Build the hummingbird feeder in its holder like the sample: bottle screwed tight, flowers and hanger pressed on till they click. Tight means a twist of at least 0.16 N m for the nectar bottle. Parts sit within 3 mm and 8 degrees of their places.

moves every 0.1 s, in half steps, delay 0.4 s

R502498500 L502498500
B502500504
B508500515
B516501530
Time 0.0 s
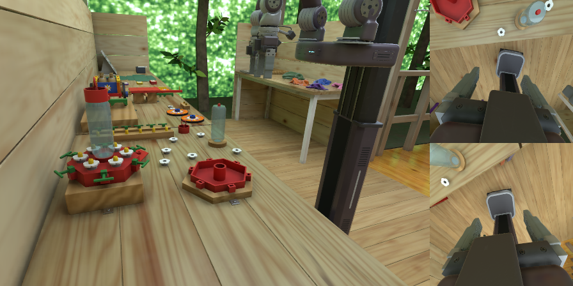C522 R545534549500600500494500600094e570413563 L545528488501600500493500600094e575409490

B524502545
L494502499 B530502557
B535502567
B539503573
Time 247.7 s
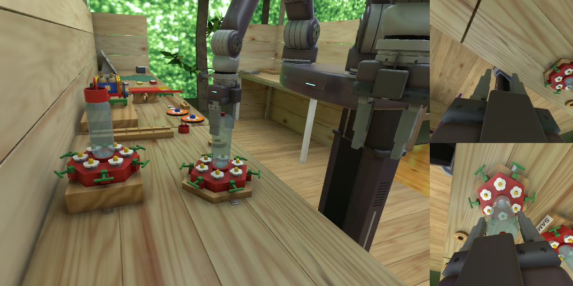C522 R506560424500600500448500415070e536449457 L563539344500600500428500569044e579421375

R501498502500500500497
hold
R501500502500500500497
hold
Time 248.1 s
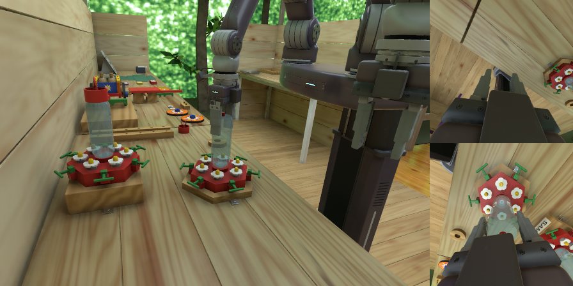C522 R506560424500600500450500414067e536449457 L564539344500600500428500569044e579421375

R503500503500500500497
R503498503
R503498503500500500497
hold
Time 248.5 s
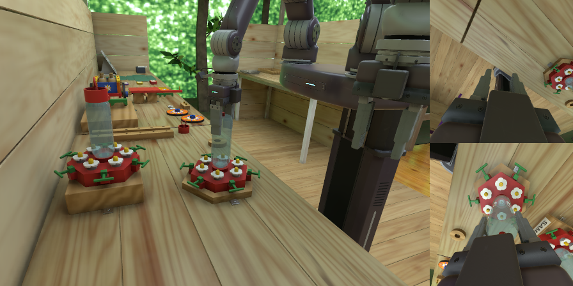C522 R506560424500600500450500413061e535449457 L564539343500600500428500569044e579421375

R503498503500500500497
R503498503500500500497
R501498502500500500497
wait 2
R503500503500516500497
R503502503499536502500
R503502503499564502500
R503502505500590500500
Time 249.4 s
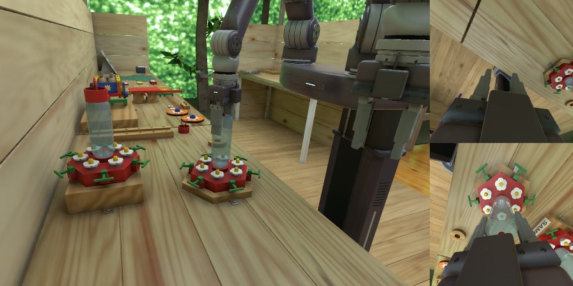C522 R506560424500600500450500414058e535449457 L563539344500600500428500569044e579421375

R503502505500604500500
R503502505500606500497
R503502505500608500500
R503502505500606500497
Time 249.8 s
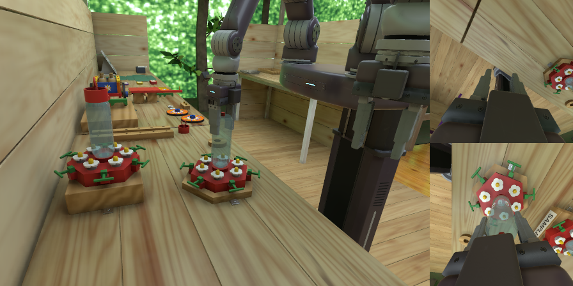C522 R506560424500600500430500429058e536449457 L563539344500600500428500569044e579421375

R503502505500606500500
R503502505499608502500
R503500505499608502500
R503500505500608500500
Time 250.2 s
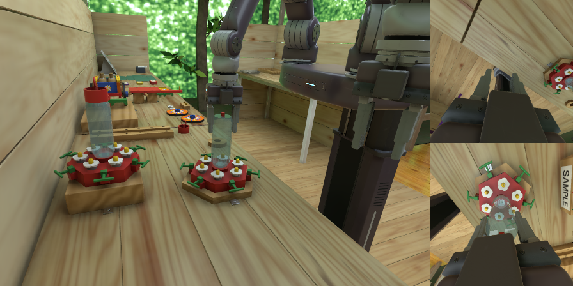C522 R506560424500600500400500496058e535449457 L564539343500600500428500569044e579421375

R501500504500608500500
R501500502500608500500
R503500503500606500500
R503500505500606500500
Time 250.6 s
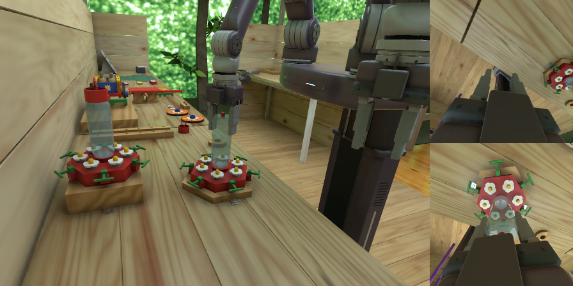C522 R506560424500600500425500566058e535449457 L564539343500600500428500569044e579421375

R503500505502606501500
R503500505502608501497
R503500505502608501500
R503500505500606500500
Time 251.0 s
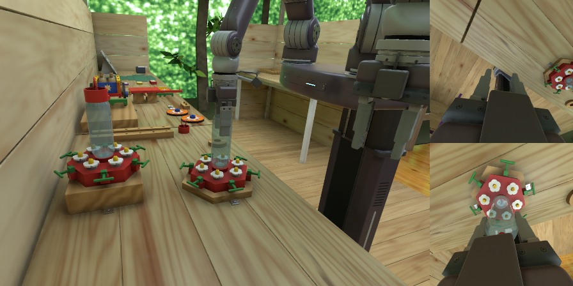C522 R506560424500600500492500600058e535449457 L564539344500600500428500569044e579421375

R503498505500604500500
R503498505502606501500
R503500505502608501500
R503500505500604500500
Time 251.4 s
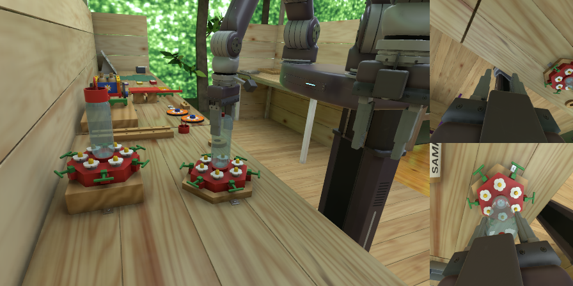C522 R506561424500600500564500577058e535449457 L563539343500600500428500569044e579421375

R503498505500588500500
R503498505500568500500
R503498503500540500500
R501500502500516500500
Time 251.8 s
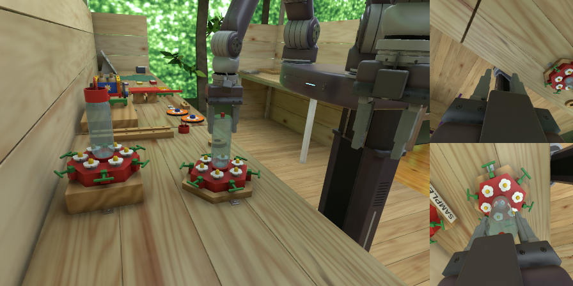C522 R506561424500600500599500512058e535449457 L563539344500600500428500569044e579421375

hold
hold
R503498503500498500512
hold
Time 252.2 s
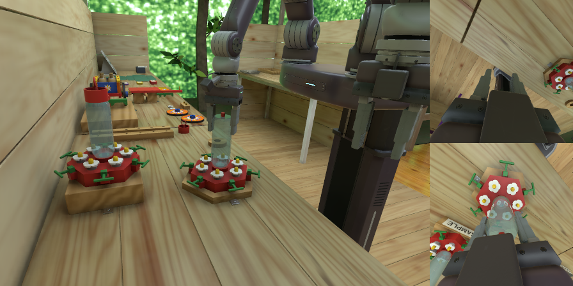C522 R506561424500600499593500462058e535449457 L563539344500600500428500569044e579421375

hold
hold
R499498502500494500500
R499498502500458500500
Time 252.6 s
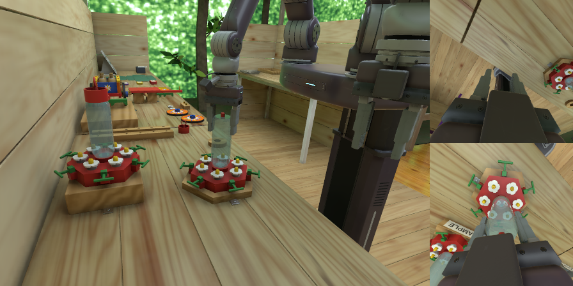C522 R506561424500600500592500461066e535449457 L564539343500600500428500569044e579421375

R501498502500416500500
R501500502500394500500
R501498502500390500500
R501498502500392500500
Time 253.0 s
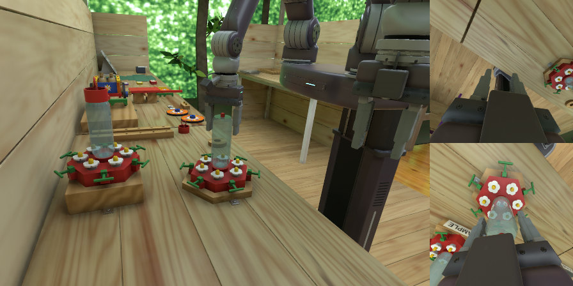C522 R506561424500600500593500463070e535449457 L564539344500600500428500569044e579421375

R501498502500392500500
R501500502500390500500
R501498502500390500500
R501498502500390500500
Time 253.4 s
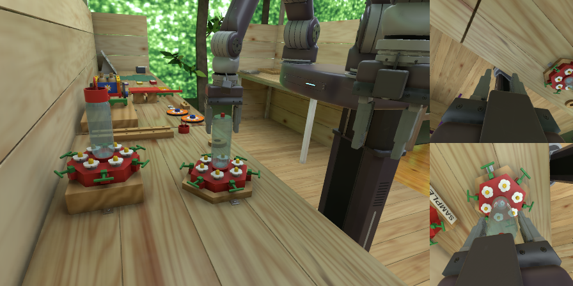C522 R506561424500600500596500529070e535449457 L564539344500600500428500569044e579421375

R501498502501392498500
R501498502501392498500
R501498502500392500500
R501498502500392500500
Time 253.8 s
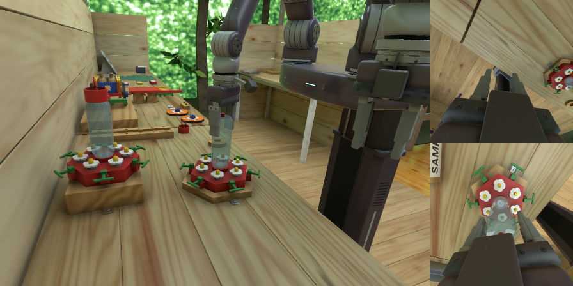C522 R506561424500600500547500588070e535449457 L564539344500600500428500569044e579421375

R504498501500392500500
R502498501500390500500
R501498502500390500500
R501500502500390500500
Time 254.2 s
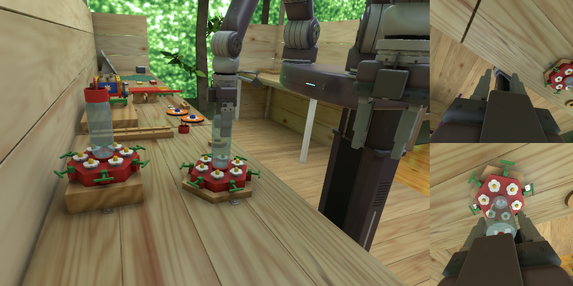C522 R506561424500600500471500596070e535449457 L563539344500600500428500569044e579421375

R501498502500392500500
R501498502501392498500
R501498502500390500500
R501500502500390500500
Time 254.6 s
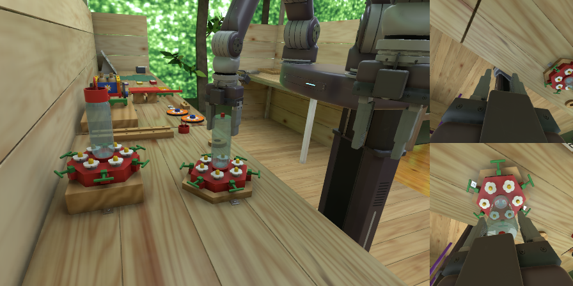C522 R506561424500600500412500547070e535449457 L564539344500600500428500569044e579421375

R501498502500394500500
R501498502500408500500
R501498502500430500500
R501498502500460500500
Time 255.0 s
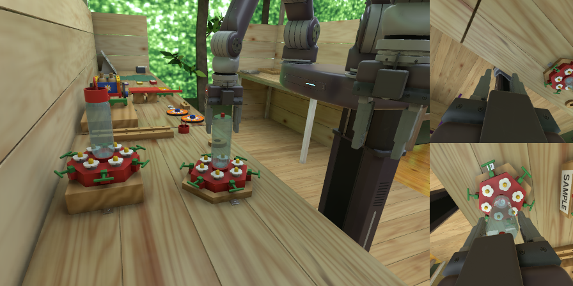C522 R506561424500600500404500470070e535449457 L564539344500600500428500569044e579421375

hold
hold
R501498502500500500497
hold
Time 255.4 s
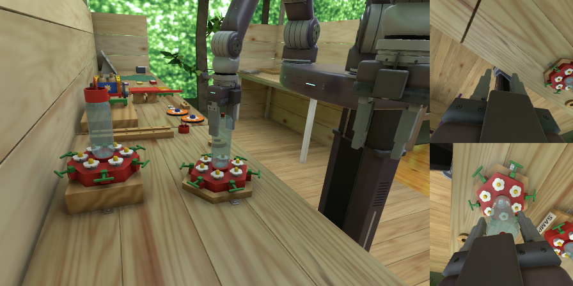C522 R506561424500600500442500418070e535449457 L564539344500600500428500569044e579421375

R501498502500500500497
hold
R501498502498500499497
hold
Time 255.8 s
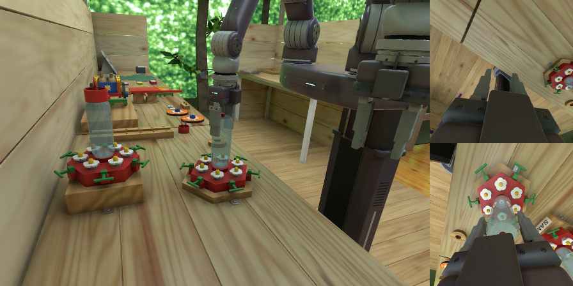C522 R506561424500600500448500415067e535449457 L564539344500600500428500569044e579421375

R503498503500500500497
hold
R503500503500500500497
hold
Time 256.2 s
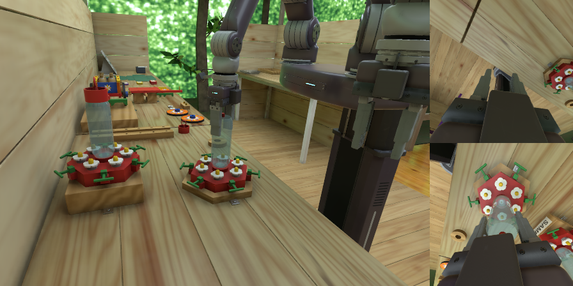C522 R506561424500600500448500414061e535449457 L564539344500600500428500569044e579421375

R503500503500500500497
R503500503500500500497
R503500503500500500497
hold
R503500503500500500497
R503500503500504500500
R503502503500516500500
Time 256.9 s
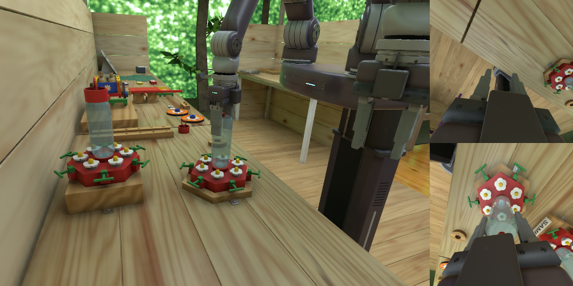C522 R506561424500600500448500414058e535449457 L563539344500600500428500569044e579421375

R503502503500534500500
R503502505499564502500
R503502505499592502500
R503502503500604500500
R503502503500608500500
R503502503500608500497
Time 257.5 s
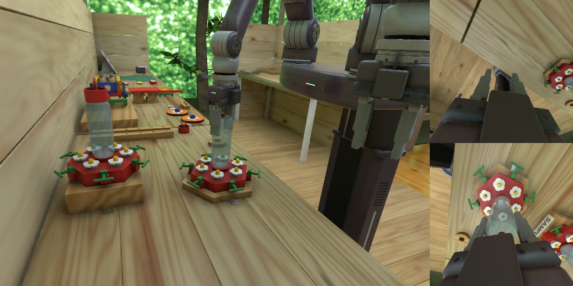C522 R506561424500600500439500421058e535449457 L563539344500600500428500569044e579421375

R503502505500608500500
R503502505500606500500
R503502505499606502500
R503502505500608500500
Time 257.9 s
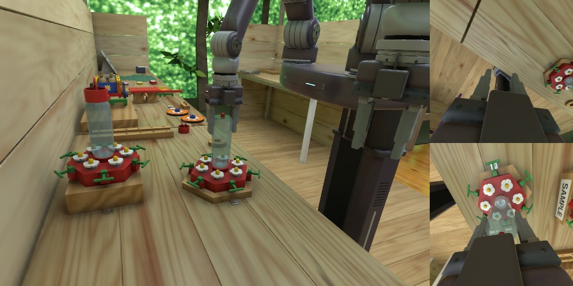C522 R506561424500600500402500478058e535449457 L563539344500600500428500569044e579421375

R503502505500608500500
R503500505502608501500
R503500505502608501497
R503500505500608500500
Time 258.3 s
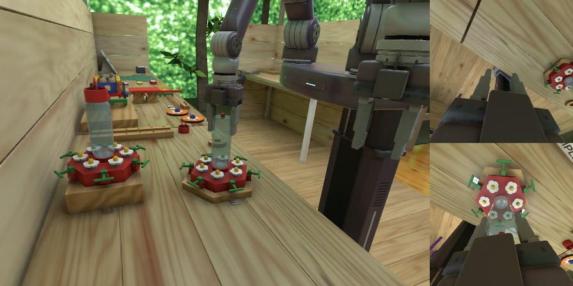C522 R506561424500600500414500551058e535449457 L564539343500600500428500569044e579421375

R503500505500608500500
R503500505500606500500
R503500505502608501500
R503500505502608501500
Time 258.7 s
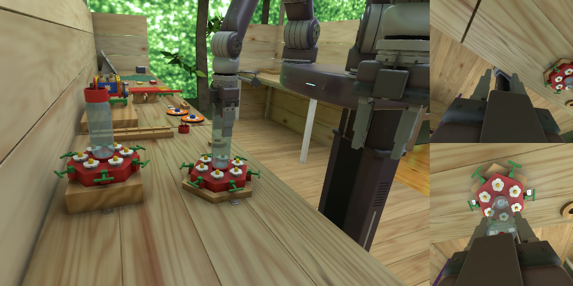C522 R506561424500600500474500596058e535449457 L563539343500600500428500569044e579421375

R503500505500608500500
R503500505500608500500
R503500505500608500500
R503500505500606500500
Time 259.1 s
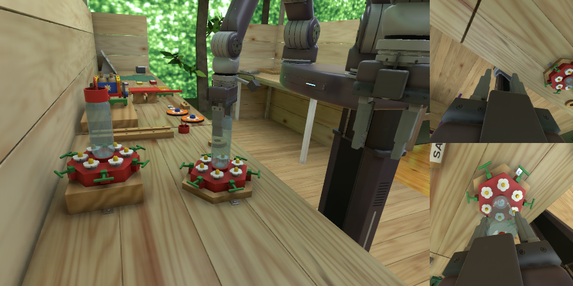C522 R506561424500600500548500588058e535449457 L564539343500600500428500569044e579421375

R503500505500604500500
R503500505500590500500
R503500505500570500500
R501500502502542501500
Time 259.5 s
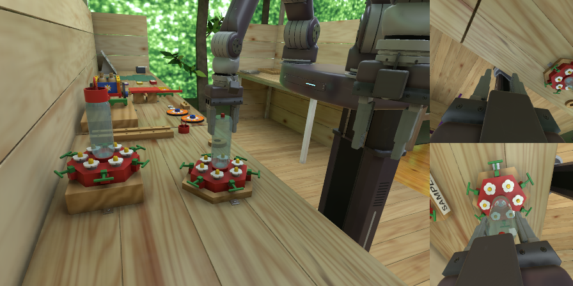C522 R506561424500600500596500529058e535449457 L564539344500600500428500569044e579421375

hold
hold
R503498505
R503498505500500500512
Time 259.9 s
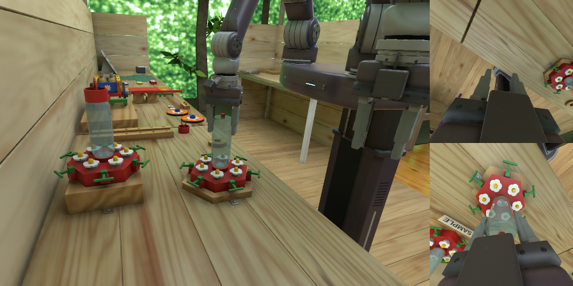C522 R506561424500600499594500467058e535449457 L563539343500600500428500569044e579421375

hold
hold
hold
hold
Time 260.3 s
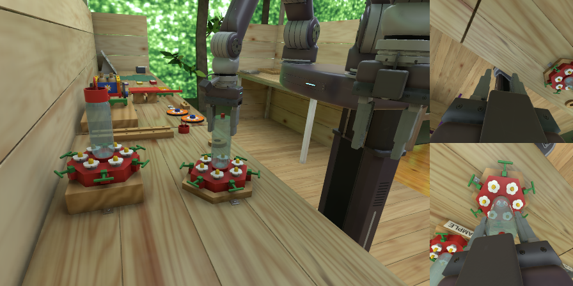C522 R506561424500600500592500461058e535449456 L563539343500600500428500569044e579421375

hold
R501498502499492502500
R502498501500454500500
R502498501500412500500
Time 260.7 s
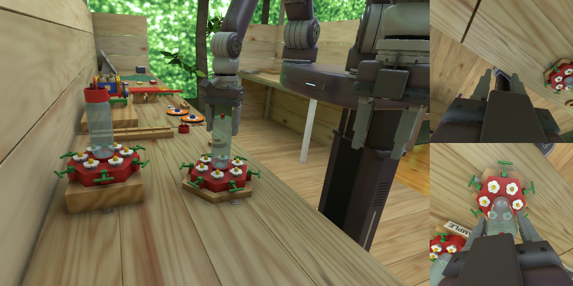C522 R506561424500600500592500461070e535449456 L564539344500600500428500569044e579421375

R499498502500390500500
R501500502500386500500
R501498502500386500500
R501498502498386499500
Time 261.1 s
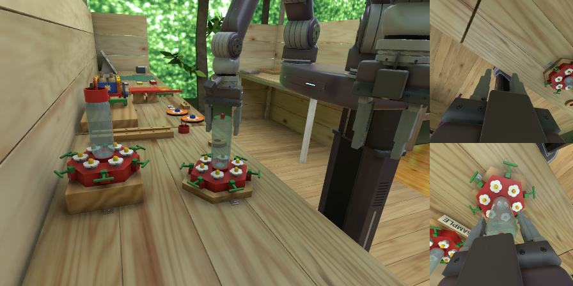C522 R506561424500600500598500481070e535449456 L564539344500600500428500569044e579421375

R501498502498386499500
R501498502500386500500
R501498502502384501500
R501498502500384500500
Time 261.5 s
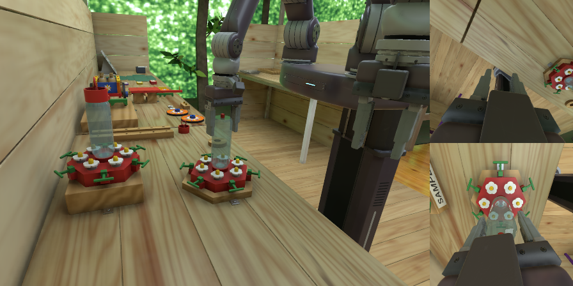C522 R506561424500600500580500559070e535449456 L564539344500600500428500569044e579421375

R501500502501386498500
R501498502501384498500
R502498501500384500500
R501498502500384500500
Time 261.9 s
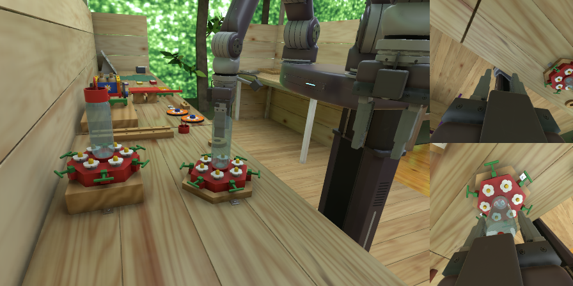C522 R506561424500600500511500599070e535449456 L564539344500600500428500569044e579421375

R501500502500384500500
R501498502500386500500
R501498502500386500500
R501498502500386500500
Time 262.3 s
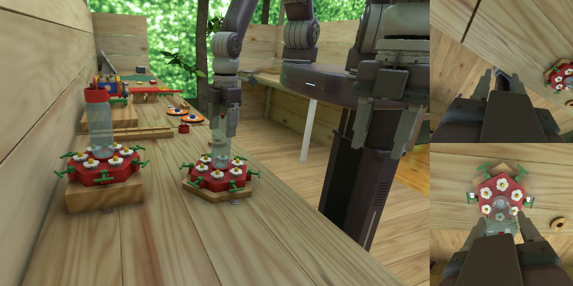C522 R506561424500600500434500575070e535449456 L563539344500600500428500569044e579421375

R501498502500384500500
R501498502500384500500
R501498502500386500500
R501500502500386500500
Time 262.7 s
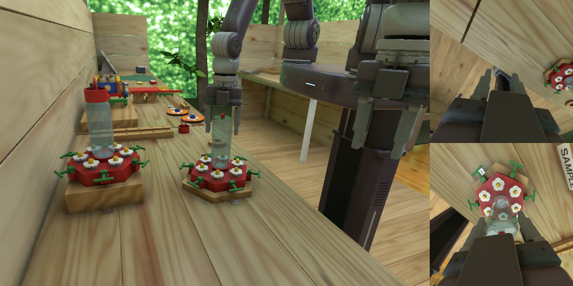C522 R506561424500600500400500502070e535449456 L564539344500600500428500569044e579421375

R501498502500386500500
R501498502500388500500
R502498501500404500500
R502498501498424499500
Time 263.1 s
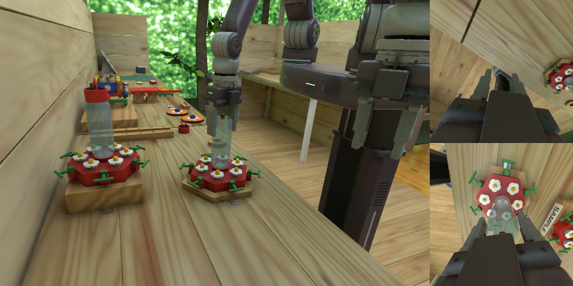C522 R506561424500600500431500427070e535449456 L564539344500600500428500569044e579421375

R501498502498456499500
hold
hold
R501498502500502500497
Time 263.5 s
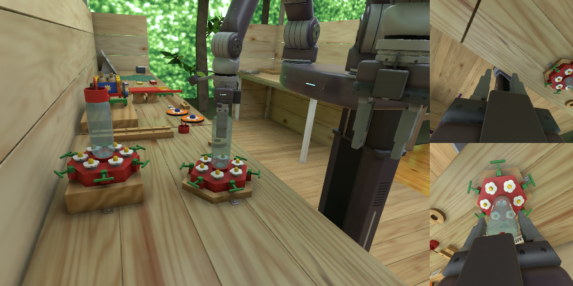C522 R506561424500600500498500400070e535449456 L564539344500600500428500569044e579421375

hold
R502498501500500500497
hold
R501498502500500500497
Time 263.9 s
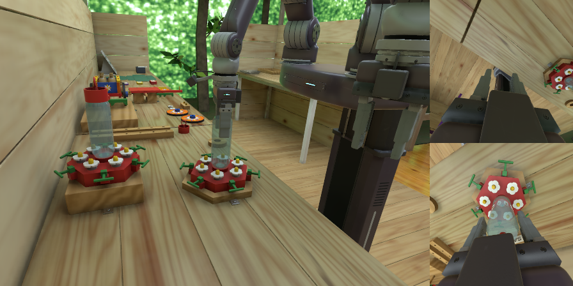C522 R506561424500600500511500401069e535449456 L564539344500600500428500569044e579421375

hold
R501498502500500500497
hold
R503500503500500500497
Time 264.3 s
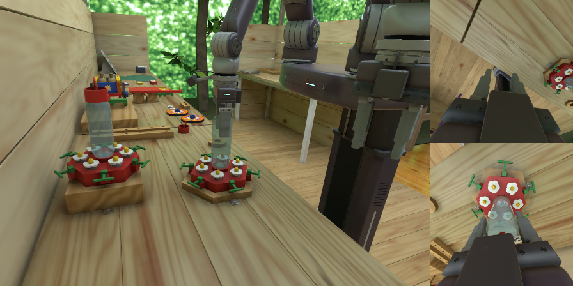C522 R506561424500600500511500401061e535449456 L564539344500600500428500569044e579421375

hold
R503498505500500500497
R503498505500500500497
R503498505500500500497
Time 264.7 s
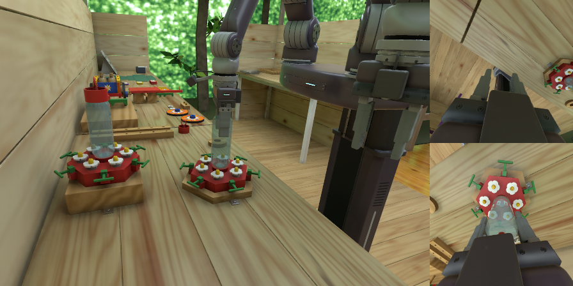C522 R506561424500600500511500401058e535449456 L563539343500600500428500569044e579421375

hold
R501500502500500500497
R501500502500502500500
R501502502500516500500
R503502505500534500500
R503502505500566500500
R503502505500596500500
R503502505500614500500
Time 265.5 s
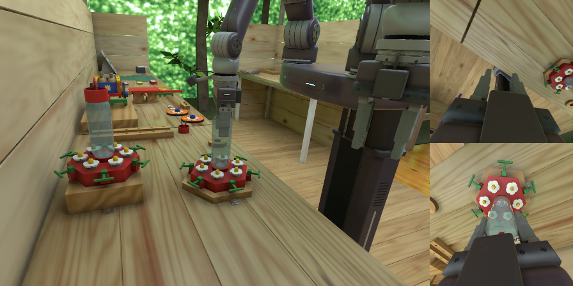C522 R506561424500600500509500400058e535449456 L564539344500600500428500569044e579421375

R503502505499616502500
R503502505499616502500
R503502505500614500500
R503502505500616500500
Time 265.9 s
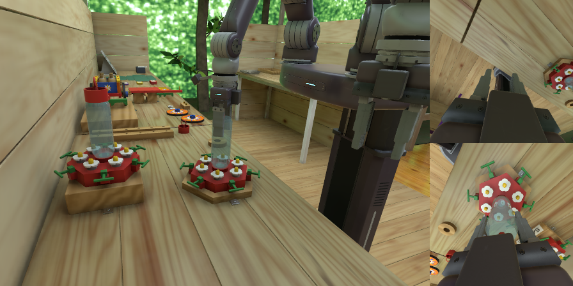C522 R506561424500600500458500409058e535449456 L564539343500600500428500569044e579421375

R503502505500616500497
R503502505500616500500
R503502505500616500500
R503502505500616500500
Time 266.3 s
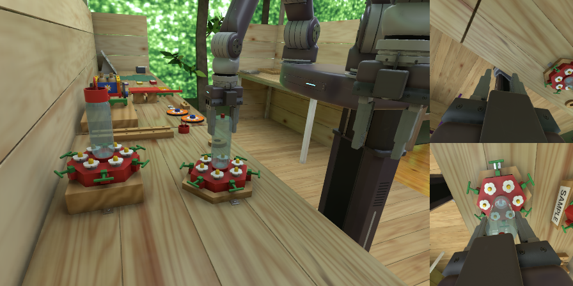C522 R506561424500600500405500469058e535449456 L564539344500600500428500569044e579421375

R503500505500614500497
R503500505500614500500
R503500503499616502500
R503500503499616502500
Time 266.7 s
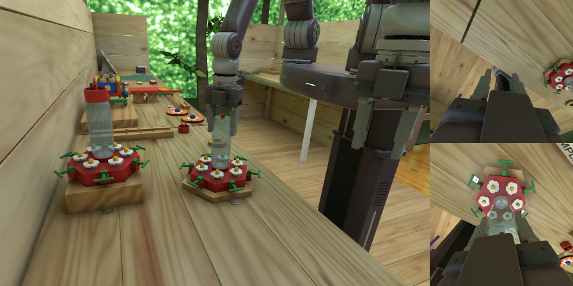C522 R506561424500600500413500549058e535449456 L564539343500600500428500569044e579421375

R503500505500616500500
R503500505500614500500
R503500505502616501500e504508501 Le501500496
R503500505502614501500
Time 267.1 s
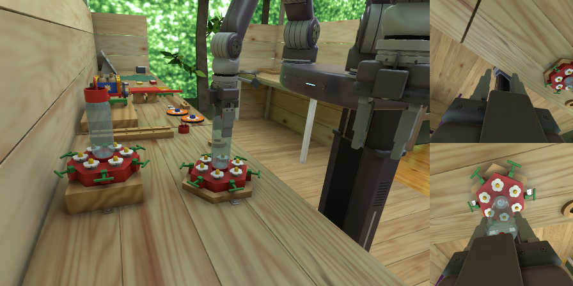C522 R506561424500600500477500597058e535449456 L563539344500600500428500569044e579421375

R503500505500612500500
R503498505500598500500
R503498503500578500500
R503500505500546500500
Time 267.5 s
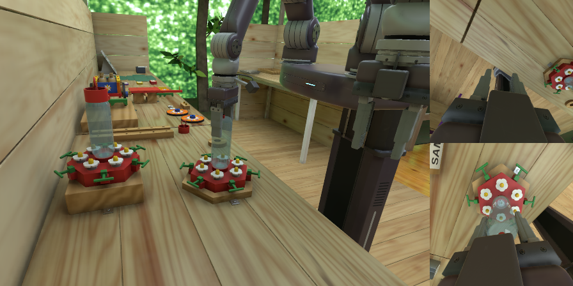C522 R506562424500600500555500583058e535449457 L564539344500600500428500569044e579421375

R503500505500520500500
hold
hold
R503500505501504498512
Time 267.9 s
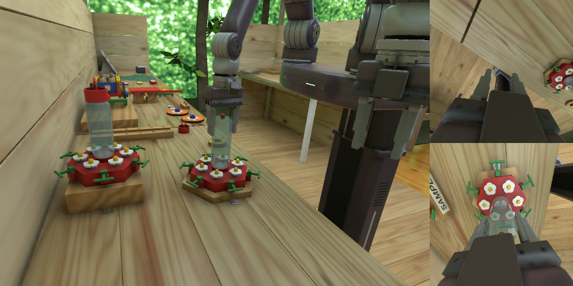C522 R506561424500600499593500537059e535450457 L564539344500600500428500569044e579421375

hold
R501494502
R502480501
R502462501
